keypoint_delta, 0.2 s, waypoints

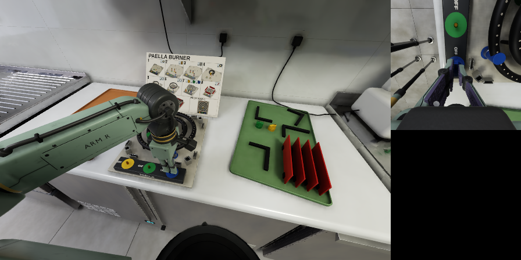R -81 414 268, 0 100 0, 21 0 98, 9. Base. Head 11 43. Camera 487, 0 68 73, 100 0 0

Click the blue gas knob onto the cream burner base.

R500506500502500509498500491 E499500
